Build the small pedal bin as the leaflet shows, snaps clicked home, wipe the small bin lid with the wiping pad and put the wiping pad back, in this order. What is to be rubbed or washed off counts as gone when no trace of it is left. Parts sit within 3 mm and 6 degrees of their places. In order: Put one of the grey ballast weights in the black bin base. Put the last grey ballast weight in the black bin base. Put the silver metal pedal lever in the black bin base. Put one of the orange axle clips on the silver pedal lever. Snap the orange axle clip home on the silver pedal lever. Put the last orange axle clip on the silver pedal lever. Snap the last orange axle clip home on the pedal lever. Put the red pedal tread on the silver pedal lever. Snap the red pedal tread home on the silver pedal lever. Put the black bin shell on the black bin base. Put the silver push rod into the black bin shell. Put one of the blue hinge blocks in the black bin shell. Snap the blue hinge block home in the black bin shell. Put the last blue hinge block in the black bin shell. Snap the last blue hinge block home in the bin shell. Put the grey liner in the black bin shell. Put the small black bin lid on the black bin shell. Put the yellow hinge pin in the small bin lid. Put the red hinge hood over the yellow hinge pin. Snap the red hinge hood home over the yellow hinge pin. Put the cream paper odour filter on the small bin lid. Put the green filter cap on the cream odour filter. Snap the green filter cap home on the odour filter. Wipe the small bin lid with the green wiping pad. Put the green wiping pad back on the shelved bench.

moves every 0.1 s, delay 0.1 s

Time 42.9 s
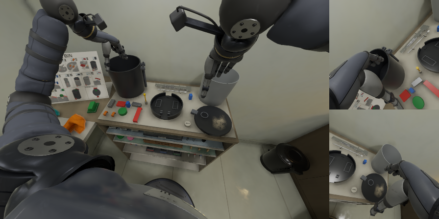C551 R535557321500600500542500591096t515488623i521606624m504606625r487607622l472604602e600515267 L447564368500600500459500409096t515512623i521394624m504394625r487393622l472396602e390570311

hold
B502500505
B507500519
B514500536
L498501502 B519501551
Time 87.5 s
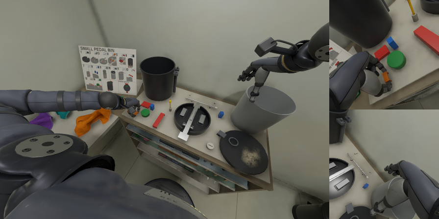C551 R577568328500600500513500599096t515488623i521606624m504606625r487607622l472604602e627535244 L458632349499600500454500411015t515475624i515433626m506456574r490460566l478461560e378556296

Lt500499500i500501500
Lt500497499i500505498m500500499l501500499
Lt501492498i501509497m500500497r500500497l501500498
Lt501489497i501512496l501500497
Lt501488497i501510497m500500497r500500497
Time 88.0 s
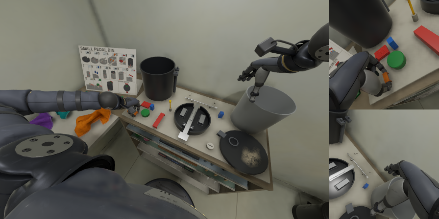C551 R577568328500600500513500599096t515488623i521606624m504606625r487607622l472604602e627535244 L458632349499600500454500411013t515474624i515436625m506456573r490460566l479461559e378556295

L500499500m500500497r500500497l501500497
L500492500m500500497r500500497
L500485500m500500497l500500498
L500483500m500500497r500500497l500500498
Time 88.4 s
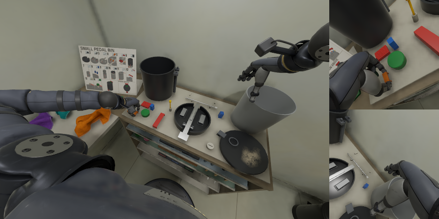C551 R577568328500600500513500599096t515488623i521606624m504606625r487607622l472604602e627535244 L458631349499600500454500411012t515473624i515436625m506456570r490460561l479461556e377555295

L500484500
L500491500m500500497r500499497l500499498
hold
Lm500500497l500499498
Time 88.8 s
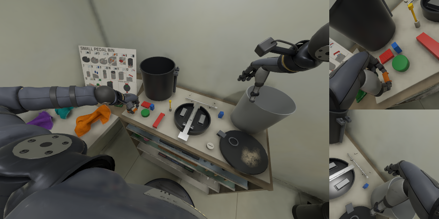C551 R577568328500600500513500599096t515488623i521606624m504606625r487607622l472604602e627535244 L458625349499600500454500411012t515473624i515436625m506456566r490460559l479460553e377553294

L500500500
L503499499m500499498r500499499l500499499
L515498495
L530496492
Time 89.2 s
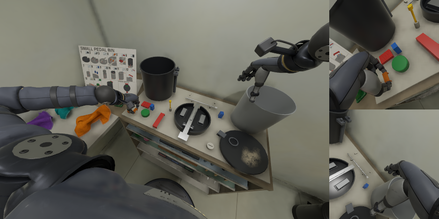C551 R577568328500600500513500599096t515488623i521606624m504606625r487607622l472604602e627535244 L459624348499600500454500411012t515473624i515436625m506455563r490459557l478459551e377553294

L543494489r499499499
L550493487499500500500e528527539
L552494485
L552494486
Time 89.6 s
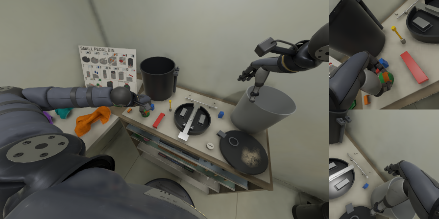C551 R577568328500600500513500599096t515488623i521606624m504606625r487607622l472604602e627535244 L479622343500600499454499411013t515473624i515436625m506455563r490458556l478459551e385564306

L552496485
L552496485499500499500
L552498485
L552499486e560518526
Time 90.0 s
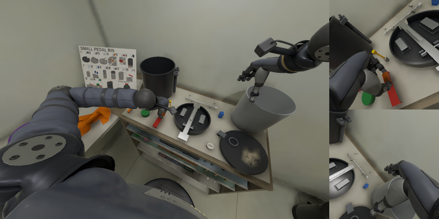C551 R577568328500600500513500599096t515488623i521606624m504606625r487607622l472604602e627535244 L502620336500600498454499411013t515473624i515436625m506455563r490458556l478459551e406576323

L552500485e561515521
L549501486e559513514
L537509489e542512506
L522516493
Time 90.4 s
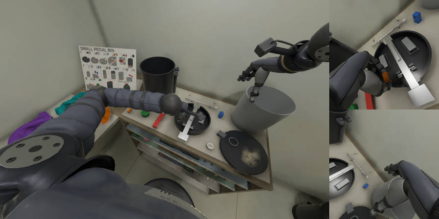C551 R577568328500600500513500599096t515488623i521606624m504606625r487607622l472604602e626535244 L524621330500600498454498411013t515473624i515436625m506455563r490458556l478459551e432584332

L508512497
L501504499
hold
L500500500499500500500
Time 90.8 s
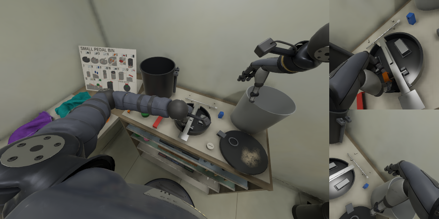C551 R577569328500600500513500599096t515488623i521606624m504606625r487607622l472604602e627535244 L527625329500600498454499411013t515473624i515436625m506455563r490458556l478459551e439587332

hold
L500500500
hold
L501505499
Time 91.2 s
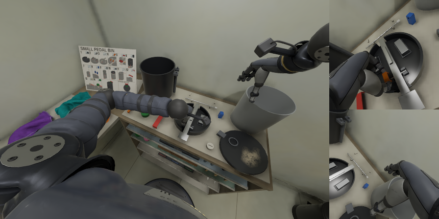C551 R577569328500600500513500599096t515488623i521606624m504606625r487607622l472604602e627535244 L527625329500600497454498411013t515473624i515436625m506455563r490458556l478459551e439587332

L501509499
L501509499
L500507500
L500506500
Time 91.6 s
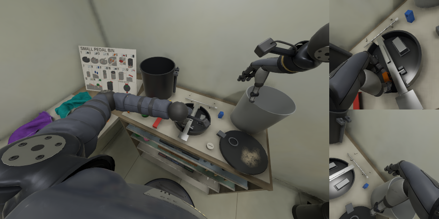C551 R577569328500600500513500599096t515488623i521606624m504606625r487607622l472604602e627535244 L528628329500600497454498411013t515473624i515436625m506455563r490458556l478459551e439589332

L500506500
Lt500489498r500499499
hold
hold
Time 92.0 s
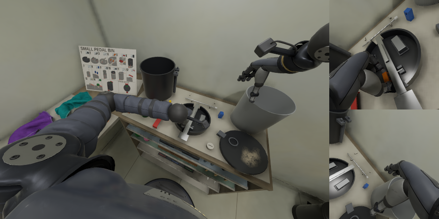C551 R577569328500600500513500599096t515488623i521606624m504606625r487607622l472604602e627535244 L528630329500600498454498411013t515473624i515436625m506455563r490457556l478459551e439590331

hold
L500501501t500492498i501508498
Lt500497499i500503499
L500501501t500501500i500499500
L500500501t500502500i500498500
L500494501t500502500i500497500
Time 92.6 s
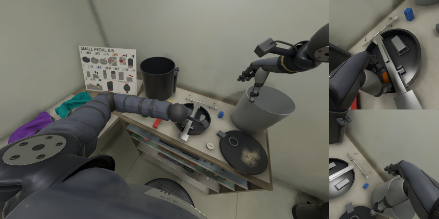C551 R577569328500600500513500599096t515488623i521606624m504606625r487607622l472604602e627535244 L528630329500600497454498411015t514475624i515435625m506455563r490457556l478459551e439590331

L500488501
L499487499502500500500
L498491497i500499500m500500501r500501501l500500501
L499496498502500500500t501500500i500498500m500501505r500502504
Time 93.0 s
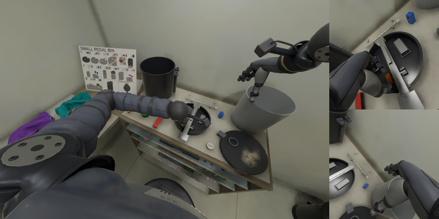C551 R577569328500600500513500599096t515488623i521606624m504606625r487607622l472604602e627535244 L528626329500600499454499411018t514477624i515433625m506455563r490457556l478459551e439588332

Lm500500506l501502505
Lm500500506r500501507l500501503
L500499500m500499504r500501505l501503504
Lt500495500i500503500m500501506r500501506l501501505
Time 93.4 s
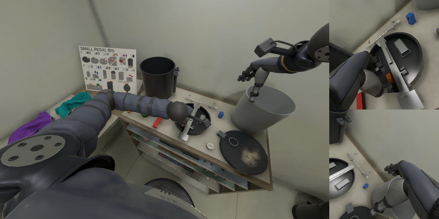C551 R577569328500600500513500599096t515488623i521606624m504606625r487607622l472604602e627535244 L527625329500600500454500411018t515477624i515431625m506455569r490459562l478460555e439588332

hold
Lr500500502
Lt500496500i500503500
Lt500497500i500503500
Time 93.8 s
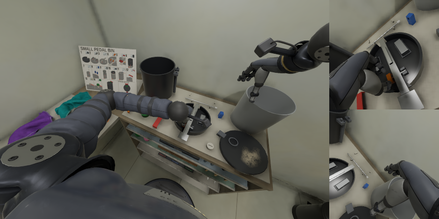C551 R577569328500600500513500599096t515488623i521606624m504606625r487607622l472604602e627535244 L528625329500600500454500411012t515472624i515433625m507457574r490460566l479461560e439588332

Lt500497500
Lt500497500i500503500
Lt500497500i500503500
Lt500496500i500503500
Lt500496500i500504500
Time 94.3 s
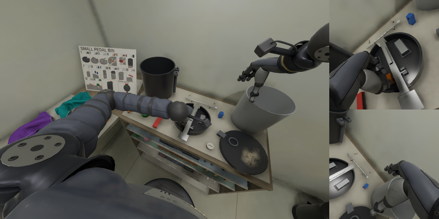C551 R577569328500600500513500599096t515488623i521606624m504606625r487607622l472604602e627535244 L528625329500600500454500411006t515468624i515437625m507457574r490460566l479461560e439588332

Lt500496500
Lt500497500i501504500
Li501504500
Lt500498499i500502499
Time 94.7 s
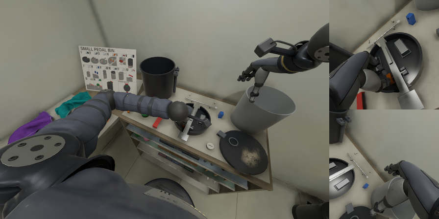C551 R577569328500600500513500599096t515488623i521606624m504606625r487607622l472604602e627535244 L528625329500600500454500411000t515463624i516441625m507456574r490460566l479461560e439588332

Lt500493498i500506498m500500497r500499498l500499498
Lt500499500i499500500m499500500r500499500l500499500
Lt500497499i500503499m500500499r500500499l500500499
Lt501495498i501506498m500500497r500500497l500500498
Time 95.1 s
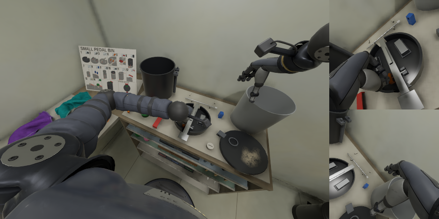C551 R577569328500600500513500599096t515488623i521606624m504606625r487607622l472604602e627535244 L528625329500600500454500411000t515460623i516445624m506456573r490459565l479460559e439588332

Lt501492497i502509497r500500497
Li501507498r500500497l501500497
Lt500501501i500499501m500500497r500500497l501499498
Lm500500497l501499498
L500503500t500503501i500498501m500500505r500500504l500501504
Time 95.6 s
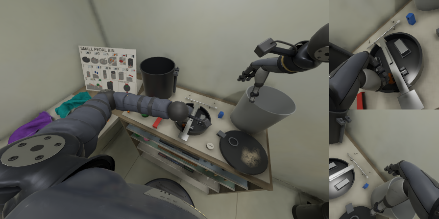C551 R577569328500600500513500599096t515488623i521606624m504606625r487607622l472604602e627535244 L528625329500600500454500411000t516459623i517447624m506456570r490460562l479460556e439588332

L499507500i499498501m500500506l500501504
L499510500l500501504
L500512500e499502499
L499516499499500501500t500501501
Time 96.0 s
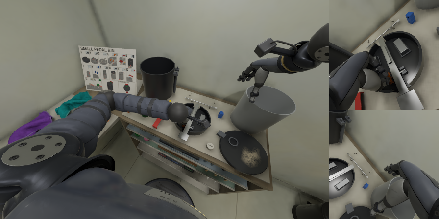C551 R577569328500600500513500599096t515488623i521606624m504606625r487607622l472604602e627535244 L528627329501600501454501411000t515461624i516446625m506456574r490460565l479461559e439589332

L499520499t500501501
L499522500i500497501
Lt500502501
hold
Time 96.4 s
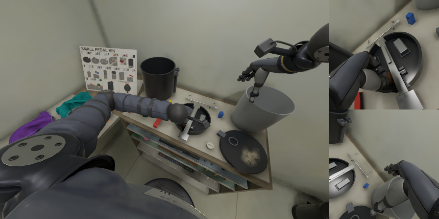C551 R577568329500600501513499599096t515488623i521606624m504606625r487607622l472604602e627535245 L528627330502600502454502411000t515461624i516445625m506456574r490460566l479461559e439589333

Lt500503501
L499515500i499496501
L499504500
L499494500
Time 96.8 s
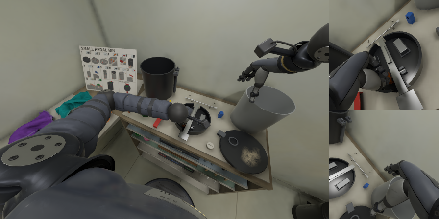C551 R577568329500600500513500599096t515488623i521606624m504606625r487607622l472604602e627535245 L528627329501600501454501411000t515461624i516445625m506456574r490460566l479461559e439588333

L499484500t500503501
L500482499t501500500i500499500
L500491498i500502500
hold
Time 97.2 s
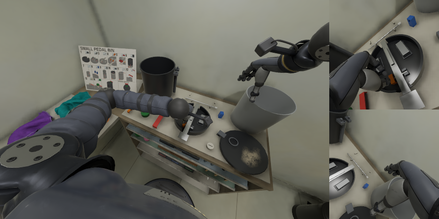C551 R577568328500600500513500599096t515488623i521606624m504606625r487607622l472604602e627535244 L528621329500600500454500411000t515463625i516442626m506456574r490460566l479461559e440586333

L500500501t500499500
hold
hold
L492493502
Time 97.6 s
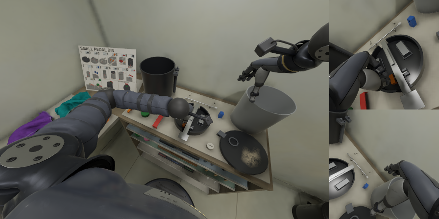C551 R577568328500600500513500599096t515488623i521606624m504606625r487607622l472604602e627535244 L527621328500600500454500411000t515463625i516444626m506456574r490460566l479461559e440586333

L483487505500500499500
L469491510499500498500e462487496
L457498514t500503499i500497499e445485490
L452501515499500498500t500511499i499489499
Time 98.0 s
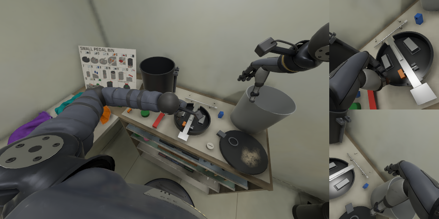C551 R577568328500600500513500599096t515488623i521606624m504606625r487607622l472604602e627535244 L514618333501600499454500411000t515463625i516444626m506456574r490460566l479461559e424581331

L452502514499500498500t500519500i499481500
L452501514499500498500i499484500
L453501515499500498500
L453501515498500498500
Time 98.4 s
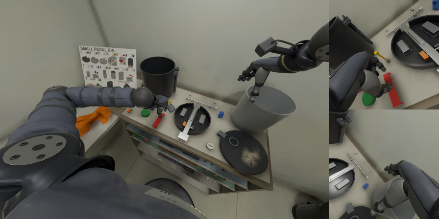C551 R577568328500600500513500599096t515488623i521606624m504606625r487607622l472604602e627535244 L496618339504600498454500411023t515479625i515427626m506456574r490460566l479461559e404575322

L452501515498500498500t500501500
L452501515499500498500
L452502515499500498500
L452501515499500498500
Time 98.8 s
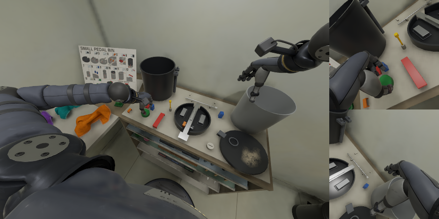C551 R577568328500600500513500599096t515488623i521606624m504606625r487607622l472604602e627535244 L475619345507600496454500411025t515481625i515425625m506456574r490460566l479461559e384563305

L453501516499500498500
L453502515499500498500
L455504514499500498500
L468511510499500498500
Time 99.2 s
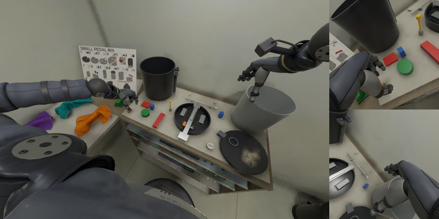C551 R577568328500600500513500599096t515488623i521606624m504606625r487607622l472604602e627535244 L452620353511599494454500411025t515481625i515425625m506456574r490460566l479461559e374547287

L482516506
L493512503
hold
L500501499
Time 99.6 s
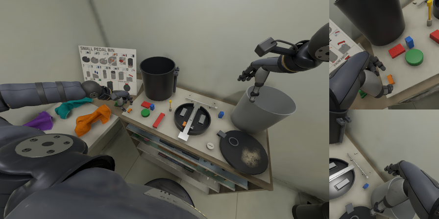C551 R577568328500600500513500599096t515488623i521606624m504606625r487607622l472604602e627535244 L447625354512599493453500411025t515481625i515425625m506456574r490460566l479461559e374546286

L500500499
L500501500
L500509500
L500518499
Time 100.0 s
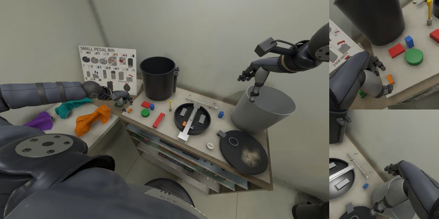C551 R577568328500600500513500599096t515488623i521606624m504606625r487607622l472604602e627535244 L447625355512599493453500411025t515481625i515425625m506456574r490460566l479461559e374547287

L500517500501499499500
L500512500
L500506500500500500500
hold
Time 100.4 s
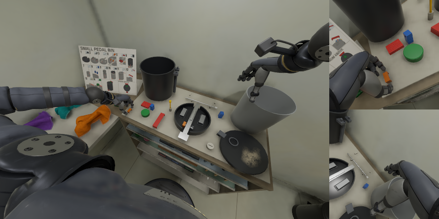C551 R577568328500600500513500599096t515488623i521606624m504606625r487607622l472604602e627535244 L447632354513599494454501411025t515481625i515425625m506456574r490460566l479461559e375548289

hold
Lt500495500i500504500
Lt500494500i500505500
Lt500494500
Lt500495500i500505500
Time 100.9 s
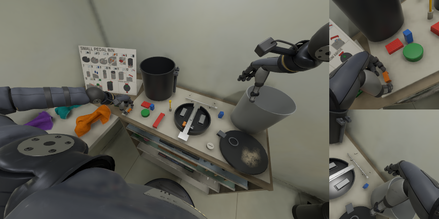C551 R577568328500600500513500599096t515488623i521606624m504606625r487607622l472604602e627535244 L447632354513599494454500411021t515478625i515428625m506456574r490460566l479461559e375549289

Lt500495500i500505500
Lt500495500i500505500
Lt500495500i500505500
Lt500497499i500503499
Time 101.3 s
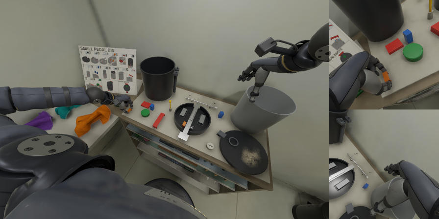C551 R577568328500600500513500599096t515488623i521606624m504606625r487607622l472604602e627535244 L447632354513599494454500411013t515473625i515433626m506456574r490460566l479461559e375549289

Lt500493498i501507498m500500498r500500499l500500499
Lt501489497i502511497m500500497r500500497l500500497
Lt501489497l501500497
Lt501488497i502512497m500500497r500500497
L500499499i501511497m500500497r500500497l501499497
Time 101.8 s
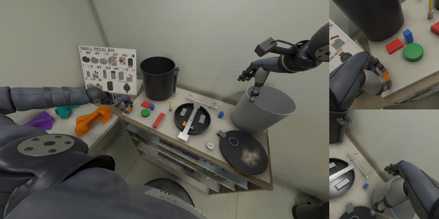C551 R577568328500600500513500599096t515488623i521606624m504606625r487607622l472604602e627535244 L447632354513599494454500411011t515472624i516434625m507456572r490460563l479461557e375549289

L500492500m500500497
L500485500m500500497r500500497
L500483500m500500497r500500497l500500498e498498494
L500485500
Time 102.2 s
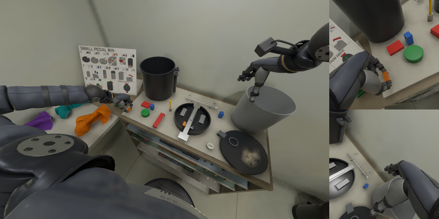C551 R577568328500600500513500599096t515488623i521606624m504606625r487607622l472604602e627535244 L447629354513599494454500411011t515471624i515434625m507456568r490460560l479460554e374547288

L500491500m500500497r500499497l500500498
hold
hold
Lm500499498r499499499l500499499
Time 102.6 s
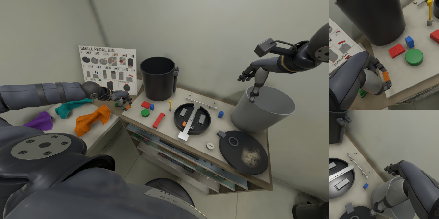C551 R577568328500600500513500599096t515488623i521606624m504606625r487607622l472604602e627535244 L447625354513599494454500411011t515472624i515434625m507456565r490459557l479460552e374547286

L503499499
L515498495
L530497490r500498499l500499500
L542496486
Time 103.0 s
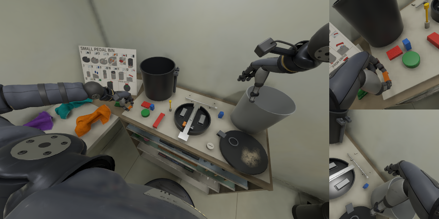C551 R577568328500600500513500599096t515488623i521606624m504606625r487607622l472604602e627535244 L451624353513599494454500411012t515472624i515434625m507455563r490458556l478459551e374548287

L548495484
L550494483
L551495482
L551495483
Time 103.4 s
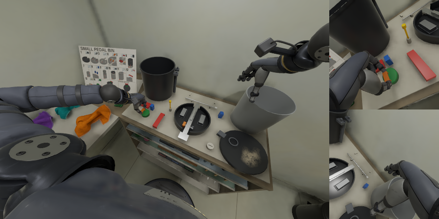C551 R577568328500600500513500599096t515488623i521606624m504606625r487607622l472604602e627535244 L472622345512599494454500411012t515472624i515434625m507455563r490457556l478458551e379557298

L551496483
L551497483499500499500e539529538
L551497483e545527537
L551498482e550528534
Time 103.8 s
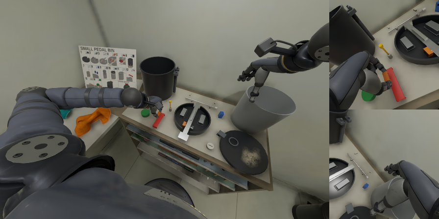C551 R577568328500600500513500599096t515488623i521606624m504606625r487607622l472604602e627535244 L495620338513599493454500411012t515472624i515434625m507455563r490457556l478458551e393570314

L551499482e555526530
L551500482e558522526
L551500482e560519521
L551500483e561517516
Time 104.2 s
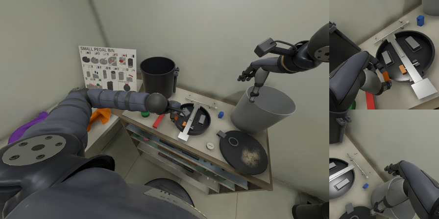C551 R577569328500600500513500599096t515488623i521606624m504606625r487607622l472604602e627535244 L521620329513599493454500411012t515471624i515434625m507455563r490457556l478458551e425584330

L548502483e557514510
L536510487e540512503
L521517492
L508512496
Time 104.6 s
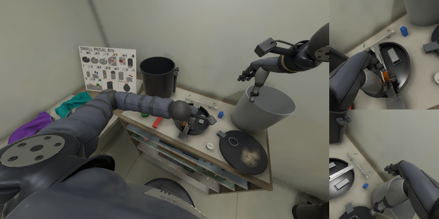C551 R577569328500600500513500599096t515488623i521606624m504606625r487607622l472604602e626535244 L536623323513599493454500411012t515471624i515434625m507455563r490457556l478458551e441588332

hold
L500500500
hold
L500501500
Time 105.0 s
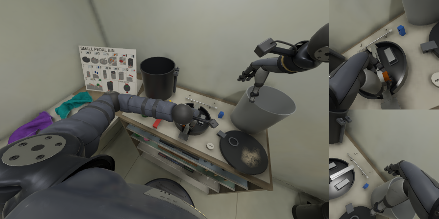C551 R577569328500600500513500599096t515488623i521606624m504606625r487607622l472604602e627535244 L537625323513599493454500411012t515471624i515434625m507455563r490457556l478458551e444590332

L500504501499501499500
L500508501
L500508501
L501507500
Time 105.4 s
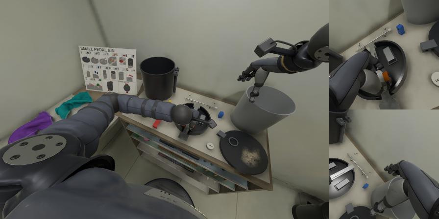C551 R577569328500600500513500599096t515488623i521606624m504606625r487607622l472604602e627535244 L538628323514599492453499412012t515471624i515434625m507455563r490457556l478458551e443591331

L501506500
L500505500
L500503500
hold
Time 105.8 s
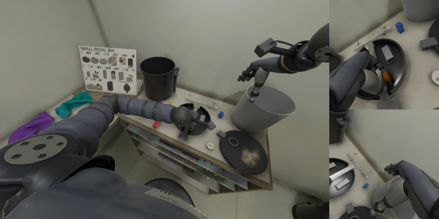C551 R577569328500600500513500599096t515488623i521606624m504606625r487607622l472604602e627535244 L538630323514599492453499412012t515472624i515435625m507455563r490457556l478458551e442592330

L500501500
hold
Lt500491498i501508498
L500501501t500497499i500503499
L501501502t500501500i500499500
Lt500502500i500498500
L501499501t500502500i500496500
